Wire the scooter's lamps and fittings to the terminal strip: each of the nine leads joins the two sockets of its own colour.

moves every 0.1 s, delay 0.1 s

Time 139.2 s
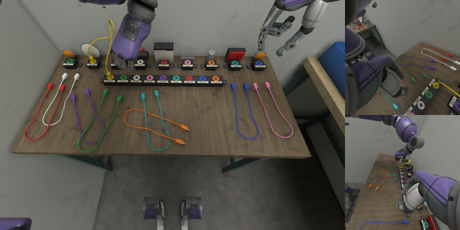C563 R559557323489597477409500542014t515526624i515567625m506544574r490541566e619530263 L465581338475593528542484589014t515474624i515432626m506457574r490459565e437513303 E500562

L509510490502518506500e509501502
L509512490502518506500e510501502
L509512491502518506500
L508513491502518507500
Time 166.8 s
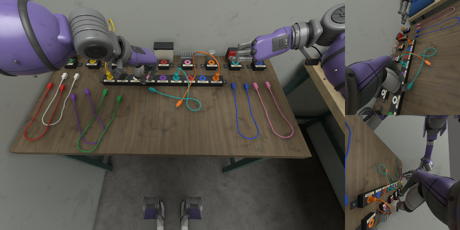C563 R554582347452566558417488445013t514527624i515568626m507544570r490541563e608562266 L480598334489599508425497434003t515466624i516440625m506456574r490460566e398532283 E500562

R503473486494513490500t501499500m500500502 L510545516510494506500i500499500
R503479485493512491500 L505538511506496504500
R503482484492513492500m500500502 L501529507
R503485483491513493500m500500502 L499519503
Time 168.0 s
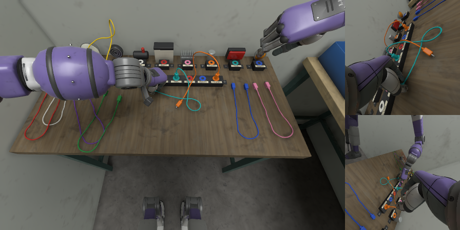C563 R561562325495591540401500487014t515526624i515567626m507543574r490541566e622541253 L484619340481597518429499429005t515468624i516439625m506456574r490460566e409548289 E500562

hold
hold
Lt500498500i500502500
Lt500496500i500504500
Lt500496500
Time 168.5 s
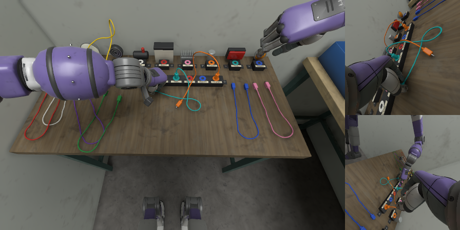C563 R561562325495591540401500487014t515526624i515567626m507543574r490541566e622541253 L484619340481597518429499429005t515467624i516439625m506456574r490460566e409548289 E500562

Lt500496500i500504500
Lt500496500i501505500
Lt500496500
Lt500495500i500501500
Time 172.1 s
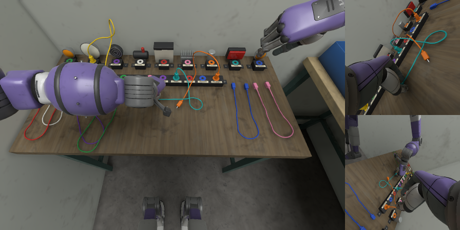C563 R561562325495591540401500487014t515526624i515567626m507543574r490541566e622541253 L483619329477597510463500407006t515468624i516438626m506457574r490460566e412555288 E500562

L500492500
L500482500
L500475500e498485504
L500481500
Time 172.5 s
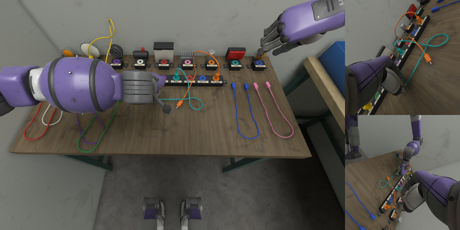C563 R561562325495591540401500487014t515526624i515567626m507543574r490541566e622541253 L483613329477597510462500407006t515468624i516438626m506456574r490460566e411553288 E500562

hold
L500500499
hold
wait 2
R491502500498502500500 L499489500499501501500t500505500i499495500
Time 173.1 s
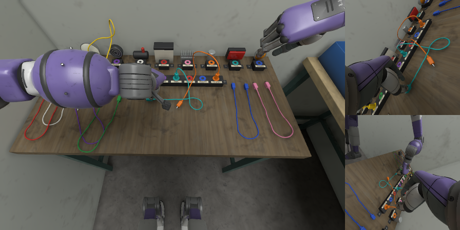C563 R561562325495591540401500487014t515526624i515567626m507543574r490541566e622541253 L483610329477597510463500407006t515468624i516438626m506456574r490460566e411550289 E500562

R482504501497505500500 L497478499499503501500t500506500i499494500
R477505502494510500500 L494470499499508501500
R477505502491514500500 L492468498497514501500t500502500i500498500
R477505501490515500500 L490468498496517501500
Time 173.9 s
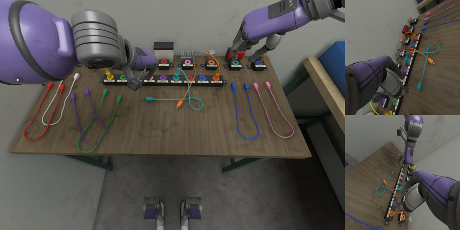C563 R546566326504598521402501518014t515526624i515567626m507543574r490541566e615545265 L477589327478597510436494423014t515474624i515433626m506456575r490460566e399535284 E500562

R479507502491516504500 L484470497493515495500
R479508502491516504500 L484471498491513493500
R478508502491516504500 L484471498490512492500
R478509501491516505500 L484472498489511491500
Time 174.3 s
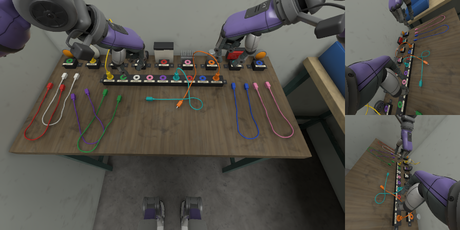C563 R536569326503600506409500541014t515526624i515567626m507543574r490541566e611548271 L471576326487599504420493440014t515474624i515433626m506456575r490460566e391529276 E500562

R479509501491516506500 L484473498488510490500
R480509501492516506500 L484475498487508490500
R480510502493517506500 L485477498488506490500
R480510501493517507500 L488480498489505491500e498496497
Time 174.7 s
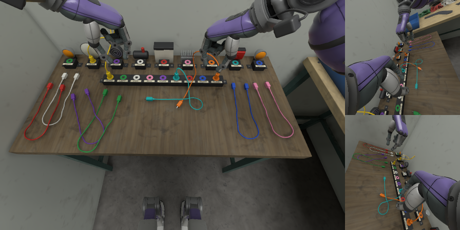C563 R527573326495600493421500561014t515526624i515567626m507543574r490541566e606552276 L465564324501599489412496453014t515474624i515433626m506456575r490460566e388527271 E500562

R480511501493516508500 L492484498492503493500
R480511501494516508500 L496491499495502497500
R481512501494516508500
R480512500494516508500 L500500500
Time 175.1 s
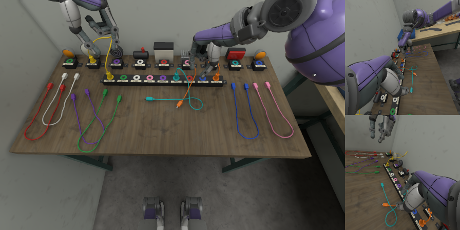C563 R518578326482597486439500579014t515526624i515567626m507543574r490541566e602557277 L461557323511597477409500458014t515474624i515433626m506456575r490460566e388526271 E500562

R480513500495516509500e492513499
R480514500496516509500
R480515500496516509500
R480516500497516510500
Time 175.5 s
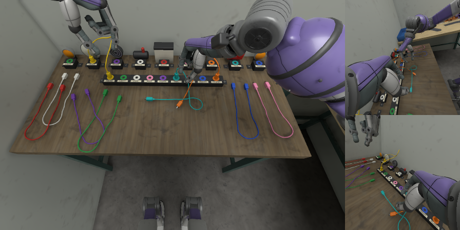C563 R509583326466593485459500591014t515526624i515567626m507543574r490541566e598563277 L461557323510597477409499458014t515474624i515433626m506456575r490460566e388526271 E500562

R480517500498517510500
R480519499498517510500
R480521499498516510500
R480523499499516510500
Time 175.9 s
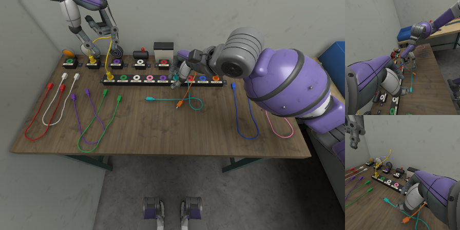C563 R499590326450586491482500598014t515526624i515567626m507543574r490541566e592573274 L461557323510597477409499458014t515474624i515433626m506456575r490460566e388526271 E500562

R481526499500516510500
R480532499501515509500
R481536499501513508500e478528477
R485535500501508505500
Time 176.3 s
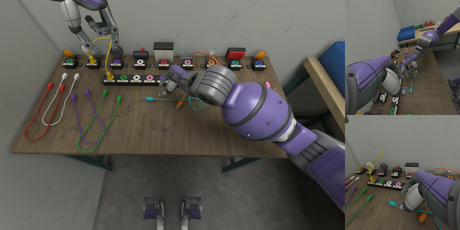C563 R490601327437578503505500600014t515526624i515567626m507543574r490541566e583587266 L461557323510597477409499458014t515474624i515433626m506456575r490460566e388526271 E500562

R490531500
R495519500
hold
hold
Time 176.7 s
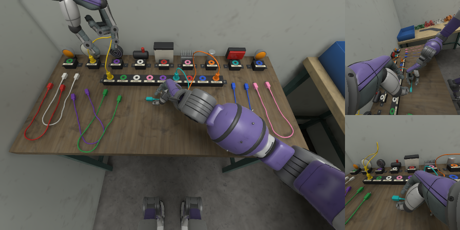C563 R485613326434575508512500599014t515526624i515567626m507543574r490541566e578593260 L461557323510597477409499458014t515474624i515433626m506456575r490460566e388526271 E500562

hold
hold
R497503505
R493507509
R491510509
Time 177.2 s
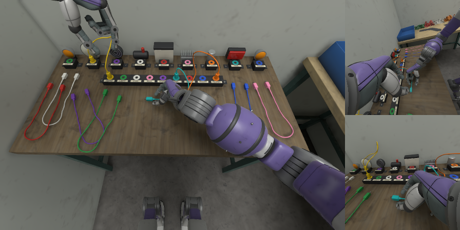C563 R485614327434575508512500599014t515526624i515567626m507543574r490541566e578593260 L461557323510597477409499458014t515474624i515433626m506456575r490460566e388526271 E500562

R491511508t500502500i500497499
R494511505t500505499i500493498
R496509502t500502500i500498500
R498506500t500505499i500495499
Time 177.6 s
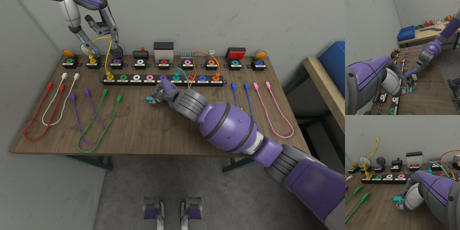C563 R482618331434575508512500599011t515528624i515564625m507543574r490541566e573594261 L461557323510597477409499458014t515474624i515433626m506456575r490460566e388526271 E500562

Rt501511497i502489497m500500497r500500497
Rt500499500i500502500m499500501r500500501
Ri499504501r500500501
Rt500504499i500497499m500500501r500500501
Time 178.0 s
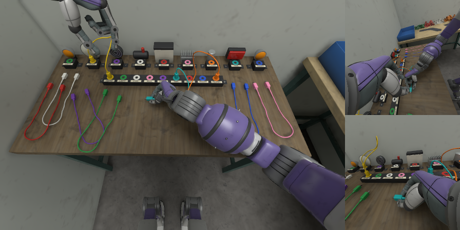C563 R481620331434575508512500599003t516533623i516559624m506543572r490541564e573594261 L461557323510597477409499458014t515474624i515433626m506456575r490460566e388526271 E500562

Rt501512497i502488496m500500497r500500497
Rt501518495i503483494
Rt500509497i501491497m500500497r500500497
Rt500509497i501490497m500500497r500500497
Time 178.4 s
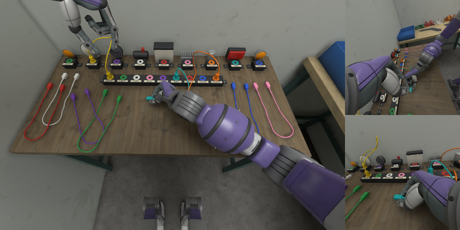C563 R481620331434575508512500599001t516535623i516559624m506543572r490541563e573594261 L461557323510597477409499458014t515474624i515433626m506456575r490460566e388526271 E500562

Rt500510497m500500497
Ri502489497m500500497r500500497
Rt501511496m500500497r500501497
Rt501512496i502488496m500500497
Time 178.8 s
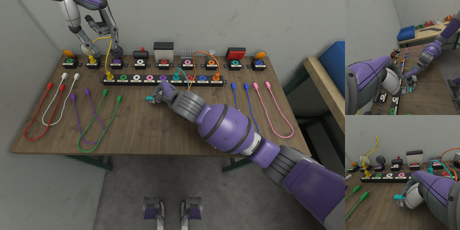C563 R481620331434575508512500599002t516535623i516559624m506544568r490541560e573594261 L461557323510597477409499458014t515474624i515433626m506456575r490460566e388526271 E500562

Rt501513496i502487495m500500497r500501498
R501498500i502486495m500500497r500501498
R502486498t501514496
R504472494500499500500i502486495m500501498r500501499e510492508
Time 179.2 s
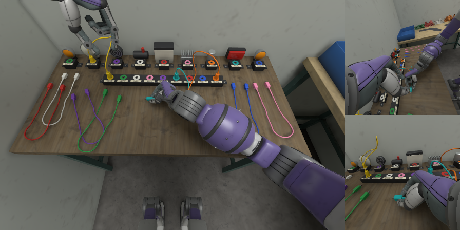C563 R481619331434575508512500599002t516535623i516558624m506544564r490542557e573594261 L461557323510597477409499458014t515474624i515433626m506456575r490460566e388526271 E500562

R512466484500493498500t501515495
R521465475501487495500t502516494i503484494
R526471472502484493500t502517494i503483493
R527476474503482492500
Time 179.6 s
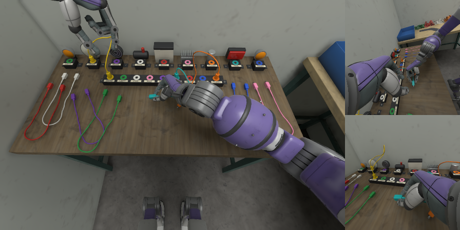C563 R488605323437578502500498600002t516535623i516559625m506545563r490543556e582589264 L461557323510597476409499458014t515474624i515433626m506456575r490460566e388526271 E500562

R528481479503482492500
R530485484504482492500
R531487487504482492500
R531488489504482492500
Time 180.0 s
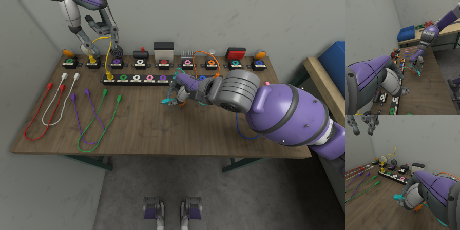C563 R500598314448585492474494596002t516535624i516558624m506545563r490543556e598577264 L461557323510597476409499458014t515474624i515433626m506456575r490460566e388526271 E500562

R530489491505482492500
R530491493505483493500
R531491498506483493500
R530492504506484492500
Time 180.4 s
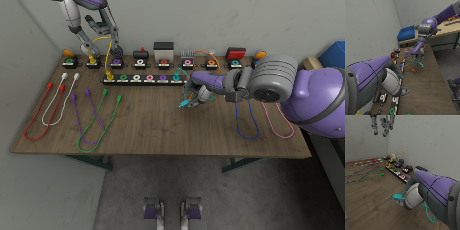C563 R514594310461591487450491586002t516535624i516558624m506545563r490543556e611562261 L461557323510597477409499458014t515474624i515433626m506456575r490460566e388526271 E500562

R529494510506484492500
R528495513507484492500
R529495514508484493500
R529496514509484493500
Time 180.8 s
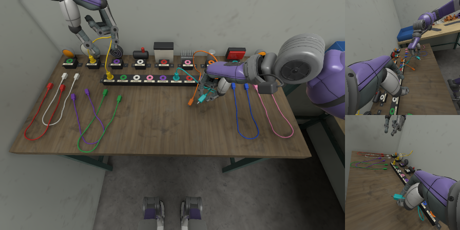C563 R527591315475596489430490571002t516535624i516558624m506545563r490543556e616552259 L461557323510597477409499458014t515474624i515433626m506456575r490460566e388526271 E500562

R529496513509484493500
R528496513510484493500
R529496513510485493500
R529496513511485493500e504490497
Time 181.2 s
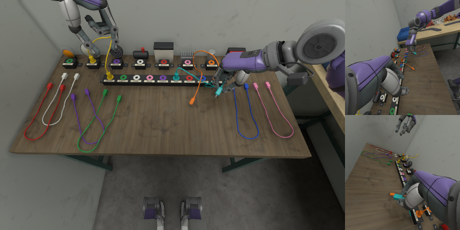C563 R540590321486599498415489551002t516535624i516558624m506545563r490543556e619548258 L461557323510597477409499458014t515474624i515433626m506456575r490460566e388526271 E500562

R529496515512485493500
R527497518512486494500
R523498522512486495500
R520499526512486495500
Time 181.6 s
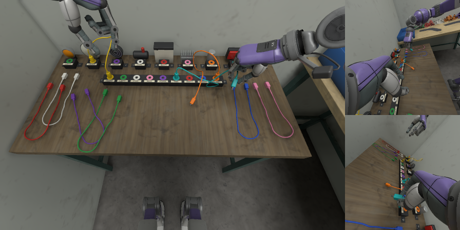C563 R552588328494599513405490530002t516535624i516558624m506545563r490543556e620545256 L461557323510597477409499458014t515474624i515433626m506456575r490460566e388526271 E500562

R518499528513486495500
R518499530514487495500
R518500531515487496500
R519500532515487497500
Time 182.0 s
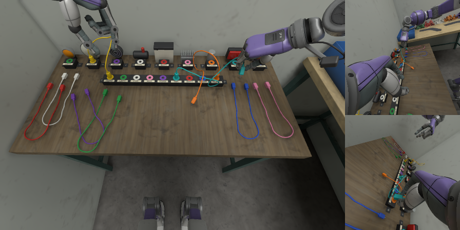C563 R560587341496595531401493509002t516535624i516558624m506545563r490543556e617547261 L461557323510597477409499458014t515474624i515433626m506456575r490460566e388526271 E500562

R520500533515487497500
R520502535515488497500
R518510538515488498500
R515520540515489499500e479511524
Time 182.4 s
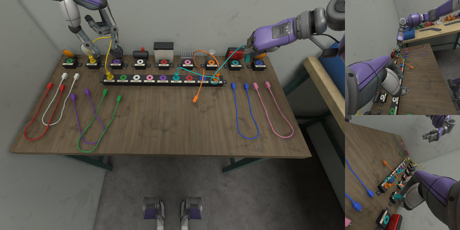C563 R568588357491587549401496489002t516535624i516558624m506545563r490543556e613551267 L461557323510597477409499458014t515474624i515433626m506456575r490460566e388526271 E500562

R510530540514491499500
R506535537511493499500
R502532528506496499500
R501527520
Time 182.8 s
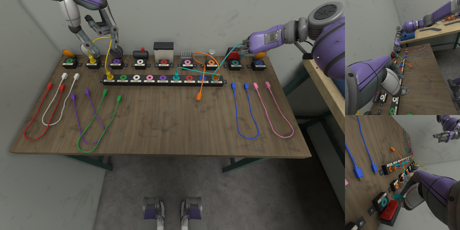C563 R572600373483577562403499475002t516535624i516558624m506545563r490543556e601556279 L461557323510597477409499458014t515474624i515433626m506456575r490460566e388526271 E500562

R501515511
R501505504
hold
hold
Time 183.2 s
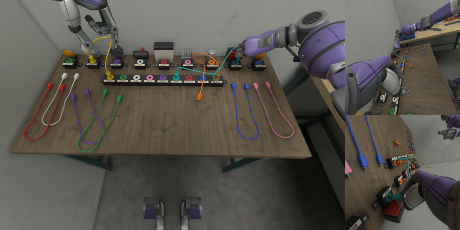C563 R572605377484577562403500475002t516535624i516558624m506545563r490543556e593557285 L461557323510597477409499458014t515474624i515433626m506456575r490460566e388526271 E500562

hold
R500502501502500502500
R501504502504500503500
R501506503504500504500
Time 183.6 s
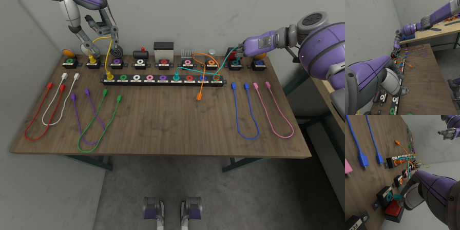C563 R572606377483575564403499475002t516535624i516558624m506545563r490543556e594557285 L461557323510597477409499458014t515474624i515433626m506456575r490460566e388526271 E500562

R500505503504500504500
R500504502503500503500
R500503501
R500504500
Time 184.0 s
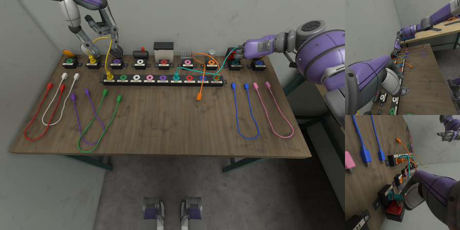C563 R572608378479571567403496475002t516535624i516558624m506545563r490543556e592559285 L461557323510597477409499458014t515474624i515433626m506456575r490460566e388526271 E500562

R500504500
R502505498498500502500
R503505497496500503500
R502503497496500502500
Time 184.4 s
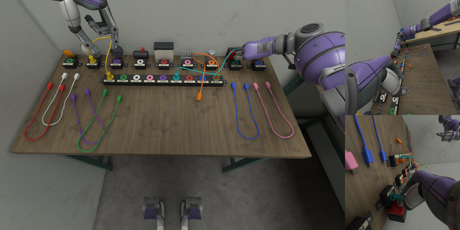C563 R572609378478572566403493475002t515535623i516558624m506545563r490543556e591559286 L461557323510597477409499458014t515474624i515433626m506456575r490460566e388526271 E500562

hold
hold
R501502500
hold
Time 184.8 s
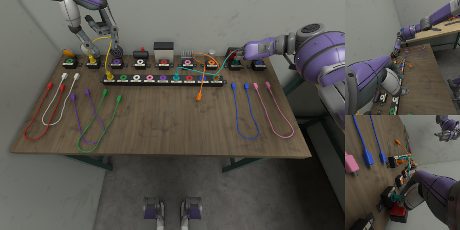C563 R572610377477573564404492475002t515535623i516558624m506545563r490543556e589559287 L461557323510597477409499458014t515474624i515433626m506456575r490460566e388526271 E500562

hold
hold
hold
R500501499t503520492i503480492
R500502498t505529486i506472486
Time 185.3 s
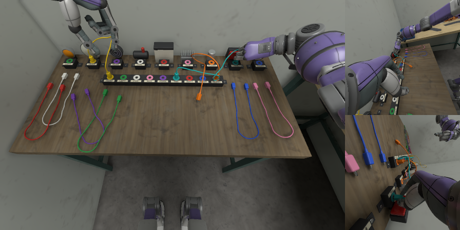C563 R573610377477573564404491475002t515535623i516558624m506545563r490543556e589558288 L461557323510597477409499458014t515474624i515433626m506456575r490460566e388526271 E500562

R501504498t505530485i506471485
R501506499t505531485i506470484
R501507500i506469484
R502506500
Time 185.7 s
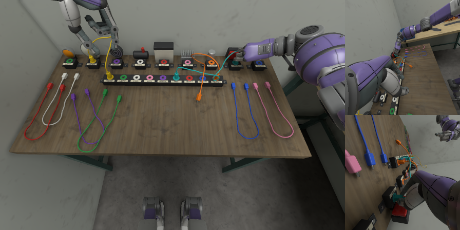C563 R573611377477573564404492475000t515536623i516558625m506545563r490543556e589559287 L461557323510597477409499458014t515474624i515433626m506456575r490460566e388526271 E500562

R503507500
R504509501
R505511501
R506512501t506528487
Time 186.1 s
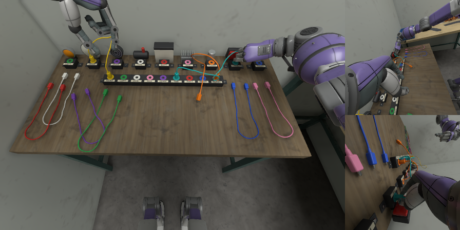C562 R573611378476572565404491475000t514538622i516560625m506545563r490543556e587558289 L461557323510597477409500458014t515474624i515433626m506456575r490460566e388526271 E500562

R505512501499501499500t505528487
hold
hold
hold
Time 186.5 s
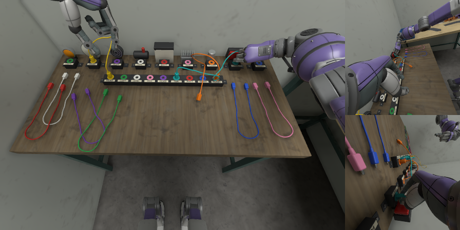C562 R574612378476572565404490475000t512541622i515563626m506545563r490543556e584556292 L461557323510597477409500458014t515474624i515433626m506456575r490460566e388526272 E500562

hold
R502504501
R501500501t505519491i505472488
R501500501t501507497i501490497
Rt499500500i500501500
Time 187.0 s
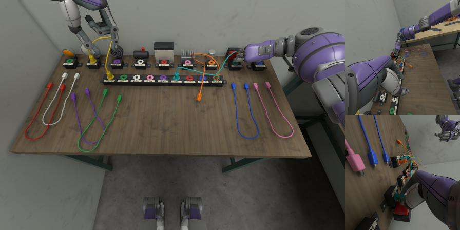C562 R574612377476573564404491475000t513540622i516563626m506545563r490543556e587558290 L461557323510597477409499458014t515474624i515433626m506456575r490460566e388526271 E500562

Rt499499500i500501500
R500500501t500498500i500501500
Rt500498500i500501500
Rt500497500i500502500
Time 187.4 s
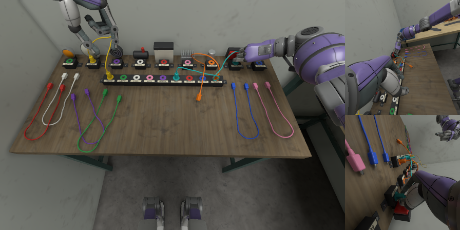C563 R574612377477573564404491475002t512539622i515566626m506545563r490543556e587558289 L461557323510597477409499458014t515474624i515433626m506456575r490460566e388526271 E500562

hold
R500498500t500497500i500502499m500500501
R500488498t501493501i500501499m500499505r500498505
R500475495t502492502i500500499m500498507r500499505
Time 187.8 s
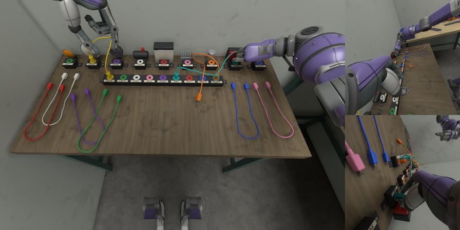C563 R574611377477573564403491475006t512536622i515568626m506545563r490543556e588558288 L461557323510597477409499458014t515474624i515433626m506456575r490460566e388526271 E500562

R497463490t502493502i500499500m500499507r500499505e531497477
R491455485499501500500m500498504r500499505e534492476
R484455481493503500500m500500502r500499505e528488479
R478456479489505501500t501499500m500500502e521485486
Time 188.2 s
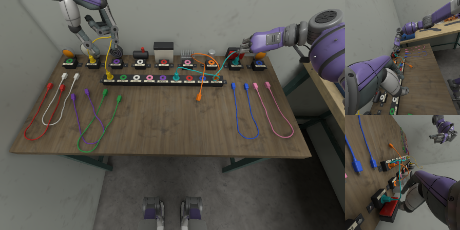C563 R572597374478574564403492477013t514528624i515568625m506543571r490541562e600557279 L461557323510597477409499458014t515474624i515433626m506456575r490460566e388526271 E500562

R474463479486507501500e515484492
R473471479484507501500m500500502
R473479480482507501500m500501502
R474485482482507501500
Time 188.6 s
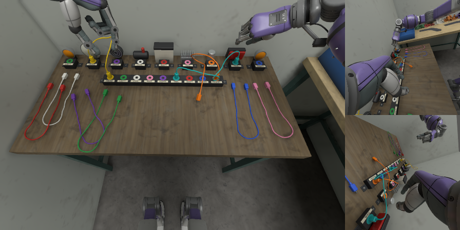C563 R562582364484585551401488488013t515527624i515568625m507542573r490541566e607551275 L461557323510597476409499458014t515474624i515433626m506456575r490460566e388526271 E500562

R476491483482507501500
R477494484482507500500
R479499485483506500500
R478502486482506501500
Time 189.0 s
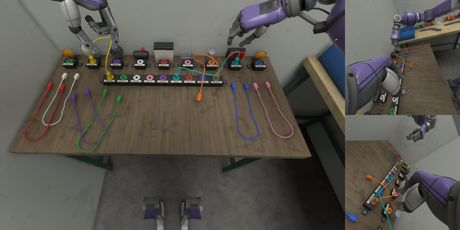C563 R552577356488595528401487502014t515527624i515568625m507543574r490541566e606548278 L461557323510597476409499458014t515474624i515433626m506456575r490460566e388526271 E500562

R480505487482505501500
R482508488482505500500
R483511488482505500500
R483514488482505500500e490502509
